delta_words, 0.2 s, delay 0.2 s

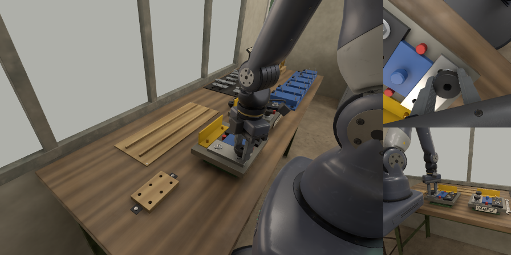R 151 359 434, 0 100 1, 34 1 -94, 34. Base. Camera 438, 1 54 84, 100 -2 0

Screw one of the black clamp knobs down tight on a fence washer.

R left 1 cw 35 close 34 B500500500
